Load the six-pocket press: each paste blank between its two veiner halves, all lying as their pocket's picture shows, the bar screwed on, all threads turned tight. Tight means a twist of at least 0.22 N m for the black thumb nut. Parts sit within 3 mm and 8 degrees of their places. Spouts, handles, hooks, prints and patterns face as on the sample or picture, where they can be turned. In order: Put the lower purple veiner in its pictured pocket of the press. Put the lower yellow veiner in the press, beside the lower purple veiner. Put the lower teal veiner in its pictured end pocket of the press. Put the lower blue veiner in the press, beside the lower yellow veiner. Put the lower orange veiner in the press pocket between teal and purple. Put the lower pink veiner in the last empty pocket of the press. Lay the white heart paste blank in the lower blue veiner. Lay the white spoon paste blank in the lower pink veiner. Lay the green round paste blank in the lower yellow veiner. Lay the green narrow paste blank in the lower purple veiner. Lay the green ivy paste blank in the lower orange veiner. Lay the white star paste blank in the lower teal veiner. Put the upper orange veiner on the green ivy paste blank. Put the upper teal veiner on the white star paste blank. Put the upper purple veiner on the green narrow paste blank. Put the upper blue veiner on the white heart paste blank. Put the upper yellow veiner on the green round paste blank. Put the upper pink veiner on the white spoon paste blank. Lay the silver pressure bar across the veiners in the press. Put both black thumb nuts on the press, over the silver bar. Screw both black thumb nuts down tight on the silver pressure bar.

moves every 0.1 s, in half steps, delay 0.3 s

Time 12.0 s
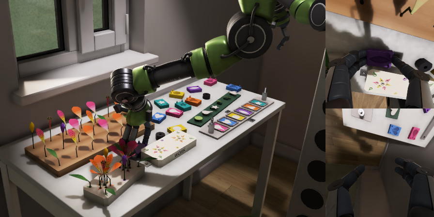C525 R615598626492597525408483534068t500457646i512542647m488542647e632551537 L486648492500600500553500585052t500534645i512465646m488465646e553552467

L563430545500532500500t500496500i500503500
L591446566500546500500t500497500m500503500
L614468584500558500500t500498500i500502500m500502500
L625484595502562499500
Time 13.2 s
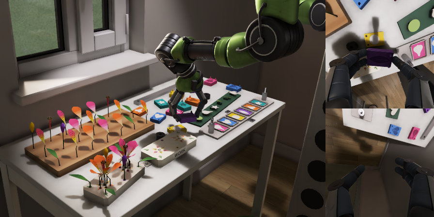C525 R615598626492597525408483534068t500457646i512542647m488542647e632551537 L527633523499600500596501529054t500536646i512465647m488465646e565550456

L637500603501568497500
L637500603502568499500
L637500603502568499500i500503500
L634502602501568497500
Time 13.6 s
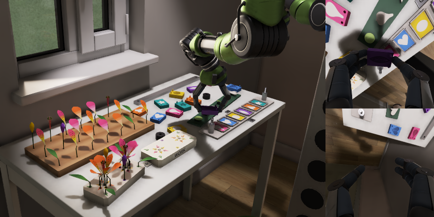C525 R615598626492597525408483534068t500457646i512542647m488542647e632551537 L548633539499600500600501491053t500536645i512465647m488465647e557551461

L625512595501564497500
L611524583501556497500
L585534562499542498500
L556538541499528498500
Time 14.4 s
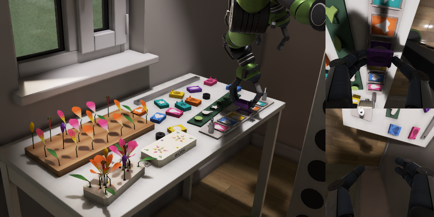C525 R615599626491597525408483534068t500457646i512542647m488542647e632551537 L582639566499600500577500436053t500535645i512465647m488465647e559546499

hold
hold
Lt500497500
hold
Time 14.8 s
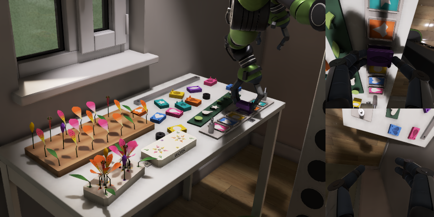C525 R615598626491597525408483534068t500457646i512542647m488542647e632551537 L583640566500600500575501434053t500535645i512465647m488465647e560545502

hold
L499508498500498500500
L497518499
L498524501
L498524501
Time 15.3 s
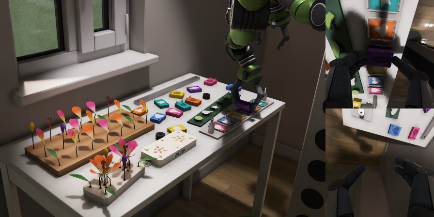C525 R615598626491597525408483534068t500457646i512542647m488542647e632551537 L583640566500600500575501434053t500536645i512465647m488465647e560545502

L500520500
L499516498
hold
Lt500497500
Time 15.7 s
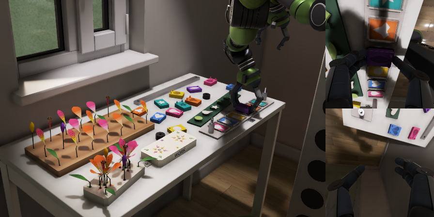C525 R615598626491597525408483534068t500457646i512542647m488542647e632551537 L583644567500600500576500435053t500536645i512465647m488465647e560544505

hold
hold
hold
R486504493508512508500 Lt500498500i500502500m500502500
R467512488513530516500t500506500i500495500m500495500 L501496497t500499500i500501500m500501500
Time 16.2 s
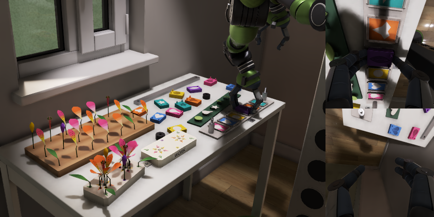C525 R615598626491597525408483534068t500457646i512542647m488542647e632551537 L583646567500600500576500435054t500536646i512465647m488465647e560543506

R434526478517558530500t500502500i500498500m500498500 L501484497t500501500i500499500m500499500
R405538471513582542500t500508499i500494500m500494500 L498466496t500502500i500497500m500497500
R381548465501602549500t500499500i500500501m500499500 L488442488t500503500i500496500m500496500
R366554461485614552500i500501500m500501500 L471422473501502502500t500504500i500496500m500495500
R358554462467622544500i500502500m500502500 L442402451500506504500
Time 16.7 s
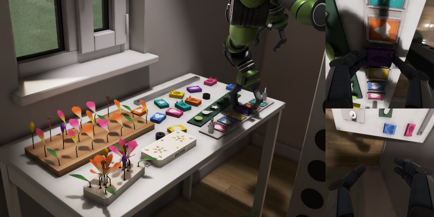C525 R611600625489594531414475545063t500460646i512540647m488540647e633550535 L583645567500600500576500435055t500537646i512465647m488465647e560543506

R354554462453624533500 L414390430503508507500i500498500m500498500
R357552465446622521500 L396384414517510510500
R362550465444618511500 L389386406533510510500
R363550464452618509500 L384398399539510516500
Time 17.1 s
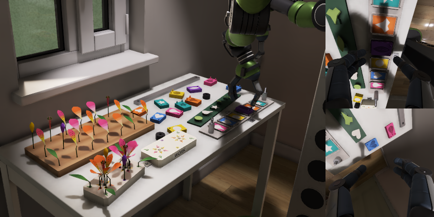C525 R591609620485591537462460583063t500460646i512540647m488539647e634551539 L579635564499600501575501434062t500540646i512461647m488460647e558547495

R361550463463624511500 L380414395539510520500
R357552460474628511500 L377436393532508524500
R354554462481632510500 L375456394522508526500
R352556463485634511500 L375470394512506528500
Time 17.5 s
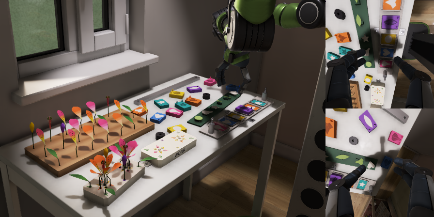C525 R569617615495598517527485595063t500460646i512540647m488539647e626552552 L562617551495599514571514431064t500541646i512460647m488460647e555552469

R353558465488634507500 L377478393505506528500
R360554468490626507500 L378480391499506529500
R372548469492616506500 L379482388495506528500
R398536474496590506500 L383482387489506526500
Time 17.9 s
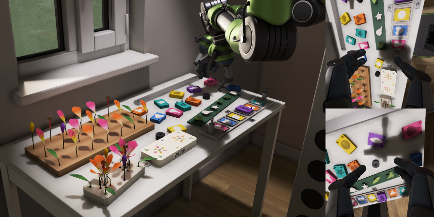C525 R546626609500600507583496556063t500460646i512540647m488539647e621551556 L542608535484594529565532432064t500541646i512460647m488460647e560549447

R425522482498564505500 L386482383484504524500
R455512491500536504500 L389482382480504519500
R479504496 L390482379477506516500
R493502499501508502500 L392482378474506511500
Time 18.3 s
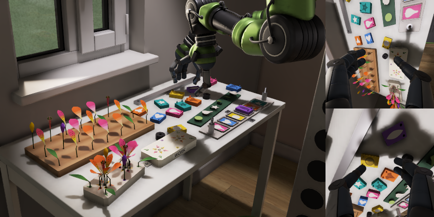C525 R526635604502600500600498494063t500459646i512540647m488539647e612550560 L522605518472591529558540429064t500541646i512460647m488460647e571546439

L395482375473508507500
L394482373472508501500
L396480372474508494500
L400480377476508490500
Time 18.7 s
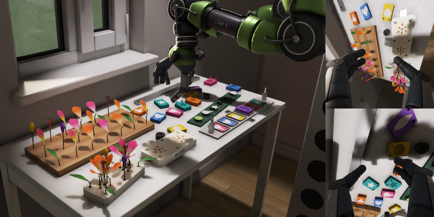C525 R520636603500600500598500478063t500459646i512540647m488539647e608549561 L505602500465591521552538423064t500541646i512460647m488460647e580546445

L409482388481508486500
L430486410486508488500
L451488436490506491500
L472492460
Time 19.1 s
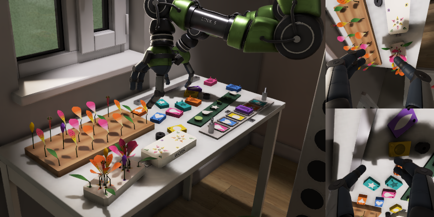C525 R520637603500600500597500477063t500459646i512540647m488539647e608549561 L488599480467594510549526417064t500541646i512460647m488460647e578548458

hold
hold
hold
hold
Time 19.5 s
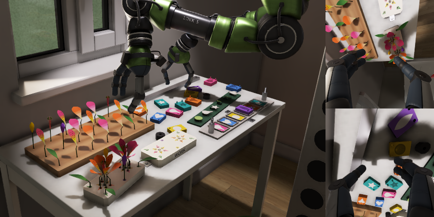C525 R520636603500600500597500477063t500459646i512540647m488539647e608549561 L478598468473596506547519414064t500541646i512460647m488460647e570550464

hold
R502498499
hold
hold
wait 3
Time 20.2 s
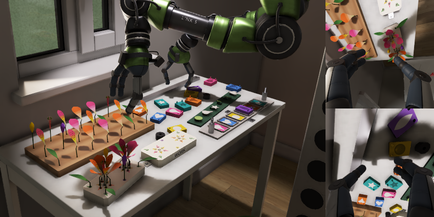C525 R520636603500600500597500477063t500459646i512540647m488539647e608549561 L478597467473596505547518413064t500541646i512460647m488460647e569551464

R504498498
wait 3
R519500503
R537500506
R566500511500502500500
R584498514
